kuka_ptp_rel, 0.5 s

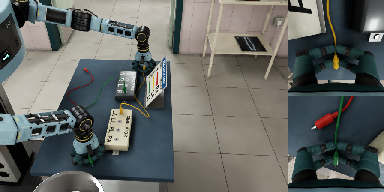R joints 86 58 -111 100 85 -65 12, 455 -277 -8, -1 2 -100, 85 53 0, 0, tips 19 -7 109, 19 9 109, -19 12 108, -19 -13 108. L joints 68 22 -65 30 68 -79 3, 624 304 -7, 3 -3 -100, -100 4 -3, 0, tips 19 6 110, 19 -8 110, -19 -13 109, -19 14 108. Torso joints 633. Base. Camera 699 -860 806, -5 76 -64, 100 6 0

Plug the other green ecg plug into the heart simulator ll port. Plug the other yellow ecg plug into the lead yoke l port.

R: PTP_REL {A1 0.22, A2 0.21, A3 0.07, A4 0.39, A5 -0.02, A6 -0.22, A7 0.16}
R: SET_thumb({thumb_x 0.0, thumb_y 4.9, thumb_z -4.9})
R: SET_index({index_x 0.0, index_y -7.5, index_z -8.0})
R: SET_middle({middle_x 0.0, middle_y -7.7, middle_z -7.6})
R: SET_ring({ring_x 0.0, ring_y 7.5, ring_z -7.4})
L: PTP_REL {A1 -0.19, A2 0.70, A3 0.01, A4 1.42, A5 -0.01, A6 -0.31, A7 0.64}
L: SET_thumb({thumb_x 0.0, thumb_y -7.1, thumb_z -9.3})
L: SET_index({index_x 0.0, index_y 13.3, index_z -13.7})
L: SET_middle({middle_x 0.0, middle_y 16.3, middle_z -12.6})
L: SET_ring({ring_x 0.0, ring_y -15.5, ring_z -12.0})
